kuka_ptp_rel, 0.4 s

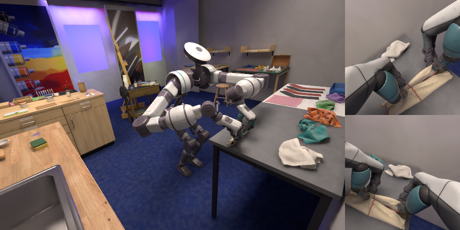R joints 68 65 -25 121 68 -62 40, 707 -277 870, 5 37 -93, 99 12 10, 0, tips 21 47 154, 31 63 155, 6 60 154. L joints 124 16 -88 107 56 -94 91, 694 -150 857, -7 0 -100, -100 -4 7, 0, tips 21 -43 153, 30 -61 154, 6 -59 152. Torso joints 281. Base. Camera 1107 -1068 1407, -72 57 -41, 65 76 -8

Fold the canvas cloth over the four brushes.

; hold
